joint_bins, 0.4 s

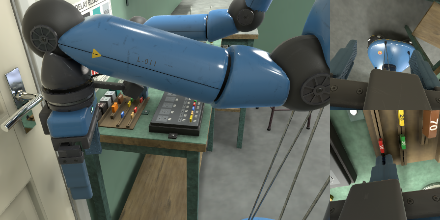R joints 19 12 75 0 -87 -94, 483 -356 846, 0 0 -100, 97 -26 0, 4. L joints -5 21 87 0 -109 5, 558 172 988, 0 0 -100, 0 -100 0, 94. Torso joints 805. Base. Camera 438 538 1303, -2 -86 -51, -100 5 -4

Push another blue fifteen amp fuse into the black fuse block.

127 116 162 128 107 129 0 128 127 129 128 128 128 255 128 128 128 128
